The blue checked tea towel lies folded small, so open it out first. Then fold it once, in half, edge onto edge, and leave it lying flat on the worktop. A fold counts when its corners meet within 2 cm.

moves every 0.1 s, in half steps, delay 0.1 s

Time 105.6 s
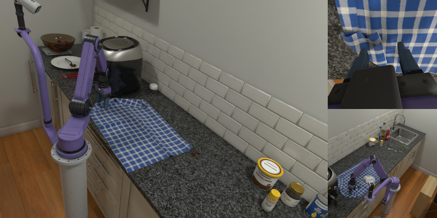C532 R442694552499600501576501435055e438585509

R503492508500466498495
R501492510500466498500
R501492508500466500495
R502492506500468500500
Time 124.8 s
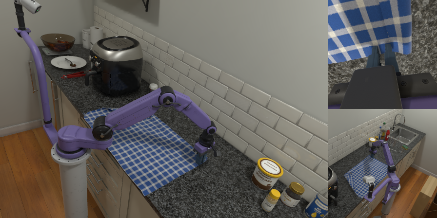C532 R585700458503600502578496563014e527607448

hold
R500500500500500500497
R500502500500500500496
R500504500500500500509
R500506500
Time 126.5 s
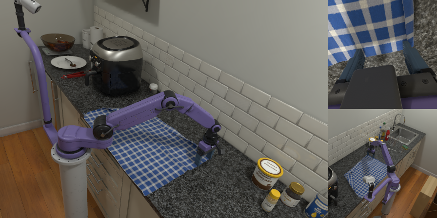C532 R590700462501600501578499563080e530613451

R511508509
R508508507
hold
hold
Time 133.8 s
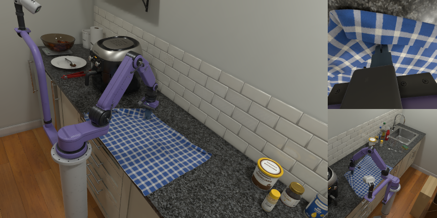C532 R513700540500600500590500456002e487594501

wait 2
R500490502502504500500
R502476506502510500500
R503460510502518500500
R503446516502524500500
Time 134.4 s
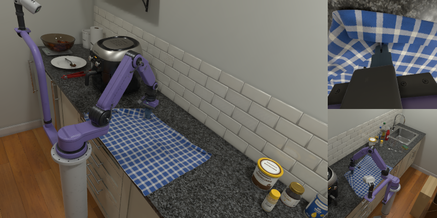C532 R513697540500600501588501453002e486593500

R503442522504526500500
R502444526504526502500
R501458522502520502500
R499474516502514500500
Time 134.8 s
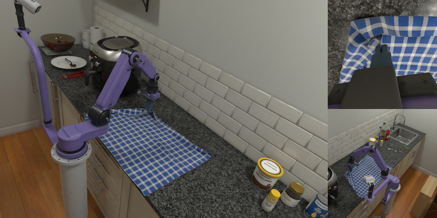C532 R514685545500600503577502437002e483589497

R499488508
hold
hold
hold
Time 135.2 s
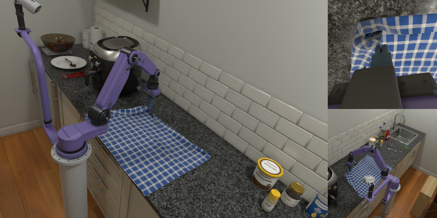C532 R514681547500600504573503432002e482589497

R500500500
hold
R500498502
R499492510500506500500
R499482520500512500500
R499470538502520500500
R496460554504528502500
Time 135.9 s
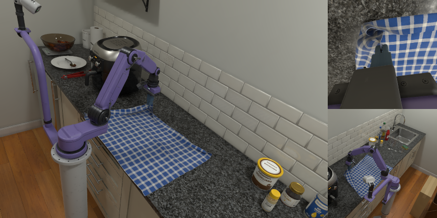C532 R514679550500600504569503428002e482589497

R496460564504534502500
R495468570504534500500
R493480572506534500500
R493492572506534500500
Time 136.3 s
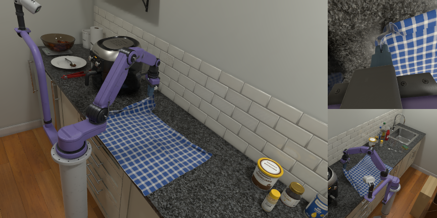C532 R512671565500600507549506413002e480592504

R491504572506534500500
R489514571506534500500
R490526565504534500500
R490538559504534500500
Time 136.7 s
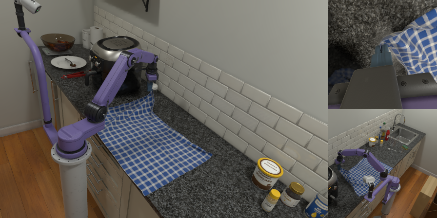C532 R510672580502599511524510404002e479599514

R491546551506534500500
R491552544506532500500
R494556534504528500500
R492556526504522500500
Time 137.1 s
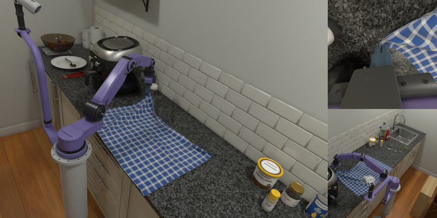C532 R508683591504599513500513401002e478609523

R495552516504514500500
R493550508502508500500
R496540504
R498524502
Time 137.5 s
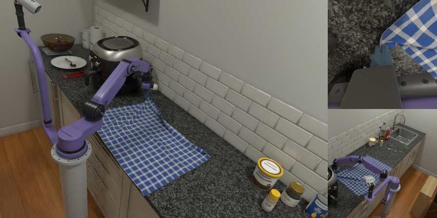C532 R506695594505599514490515402002e477615527

R500512500
hold
R500500500
hold
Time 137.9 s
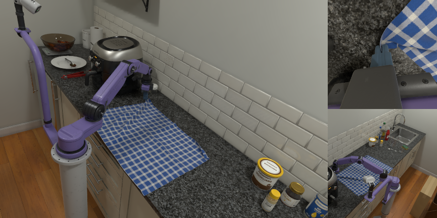C532 R506697594506599514490515402002e477617528

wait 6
R496500502
R494502504
R488504505498500500500
R484506507
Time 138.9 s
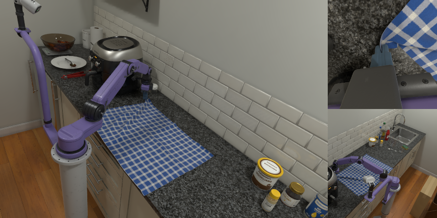C532 R506697594506599514490515402002e477617528

R481506509
R483506509498500502500
R487504507
R492504505
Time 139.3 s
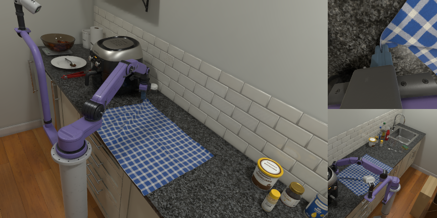C532 R502698596505599513490513401002e475618530

hold
hold
R500500500
hold
R500500500500500500520
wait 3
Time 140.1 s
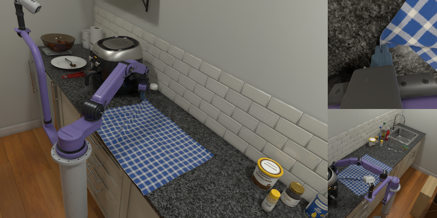C532 R501699597505599513490513401002e475619531

hold
hold
R500498500
R500488498500498500500
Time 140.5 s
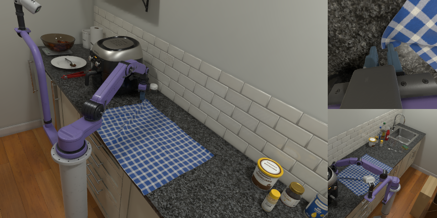C532 R501699597505599513490513401022e475619531

R500476494500494498500
R499462490500488498500
R499448484498484500504
R500446464494482500500
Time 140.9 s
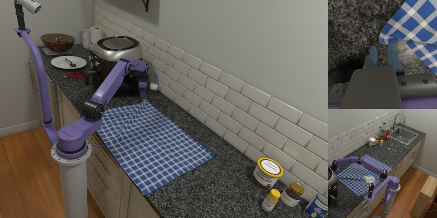C532 R501692595505599513496513401022e474615529

R499454448494482500500
R501474462496488502500
R501492486
hold
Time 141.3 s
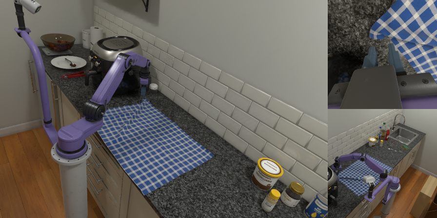C532 R501684587503599510507510401026e474606522

hold
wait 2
R499484458494492500507
R500466416490482501512
R502462402490480503500
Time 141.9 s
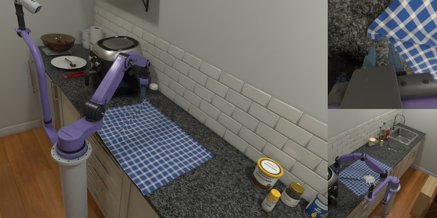C532 R501682581503600507511507401029e474599517

R505466400488482503500
R511474398490488503500
R517482399494494502500
R523490399498500500500
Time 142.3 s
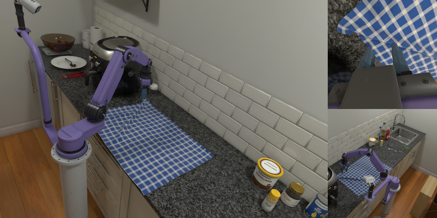C532 R503675559501600501522501403038e474588502

R527496398498504500503
R529498398498504502500
R529496402500504502500
R529496402500504500500
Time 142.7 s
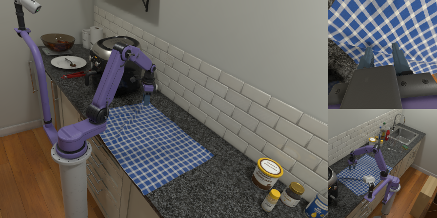C532 R509674536500600500520500402041e475582487

R527498400498504500500e506482432
R529498400498506500500
R529500402500506500500
R530504404500506500500
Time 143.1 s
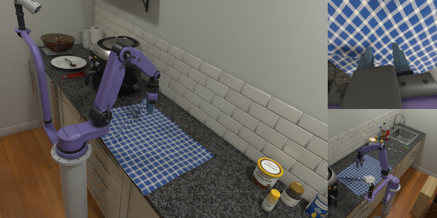C532 R516673514500600500517500401041e476578473

R534506404498506500500
R536510404498508500500
R538514404500508500500
R540514406500508500500
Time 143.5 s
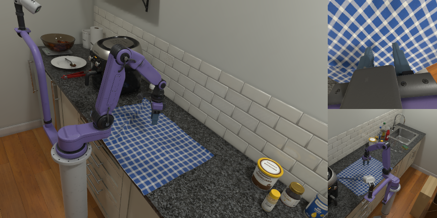C532 R524675493500600500511500401041e479577462

R540514406498508500500
R540514406498510500500
R538514404500510500500
R538514406500508500500
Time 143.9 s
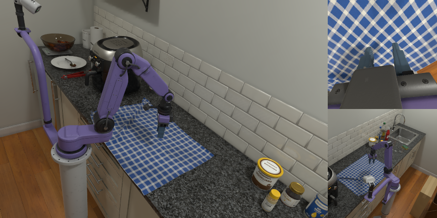C532 R533678472500600500504500400041e485578454

R538516408498508500500
R536520412498506500500
R534526416500504498500
R529532422500504498500
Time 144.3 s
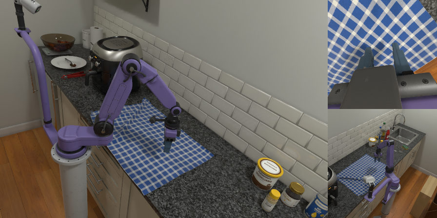C532 R540682454500600500500500400041e491579448

R525534431
R519526449
R512518467
R505510484
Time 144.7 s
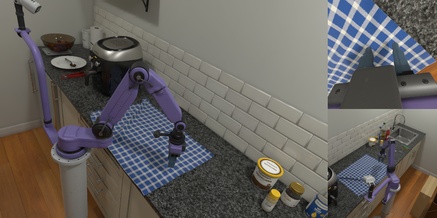C532 R546689439500600500498500400041e499582440

R502502496
hold
hold
hold
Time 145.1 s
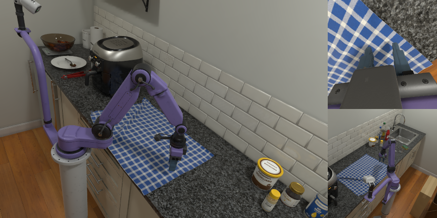C532 R547690437501600500498500400041e501583439

hold
R500508500
R498518500
R498530500
R498538500
R498536500
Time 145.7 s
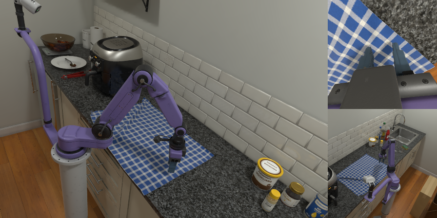C532 R547694437501600500498500400041e503585439

R500528500
R500520500
R500512500
hold
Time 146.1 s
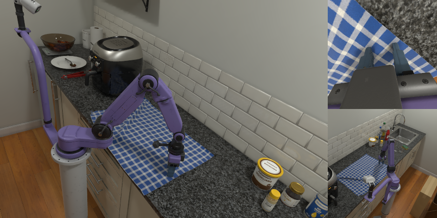C532 R546700437501600500498500400041e508587439

R500502500500500500497
R500502500500500500496
R500502500500500500509
hold
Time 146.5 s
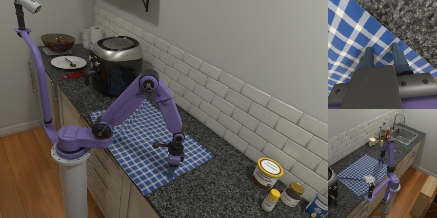C532 R546701437501600500498500400037e508588439

hold
hold
hold
hold
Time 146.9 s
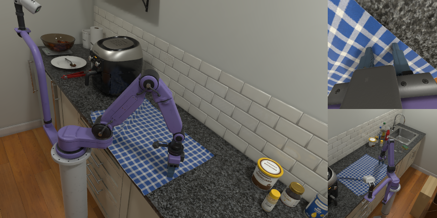C532 R546701437501600500498500400040e508588439

hold
R500504500
hold
R502504494
R507504486
R514504473
R519504461
R519504459
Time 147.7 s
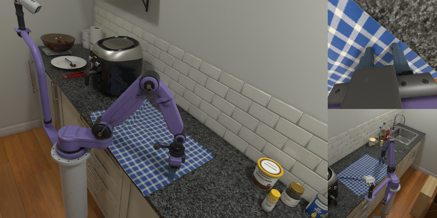C532 R548701434501600500498500400040e509588437

R516504467
R509504479
hold
R500504496
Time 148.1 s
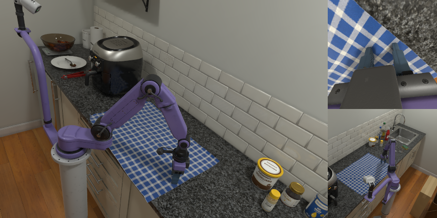C532 R551701428501600500498500400040e511590433

hold
hold
R498504496
R493502491
R491502491
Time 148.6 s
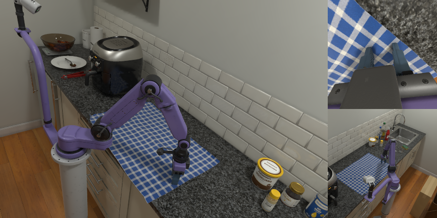C532 R551701427501600500498500400040e511590433

hold
hold
hold
R498492496
R494478494502500502503
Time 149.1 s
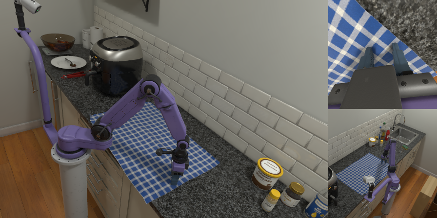C532 R550700426501600500498500400040e510589432

R491466485508500501500
R486460475514502499507
R476464464522502497500
R471472458530502498508
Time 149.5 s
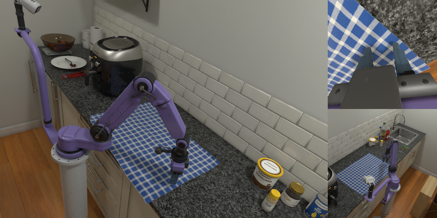C532 R548693422501600508497508400047e505586429

R469476456536504498500
R469478454536504496504
R469480452536502496500e486506445
R469482454536502498500e493514449
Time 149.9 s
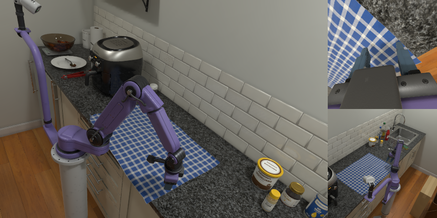C532 R541687412504594534495534406055e498584415

R467490456536502498500e498520442
R463500453536502498504e500528434
R463506453536502498500e503536430
R463510455534502498500e501544428
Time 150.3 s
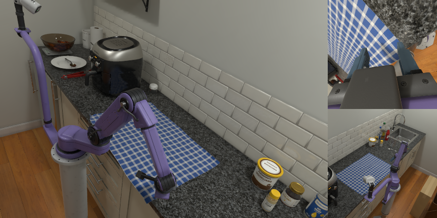C532 R533686402506581559494559419059e498589402

R463510455534502498500e497550428
R465512458534502498503e495554429
R468522462528502498500e494554435
R474530470518500499500e495552452
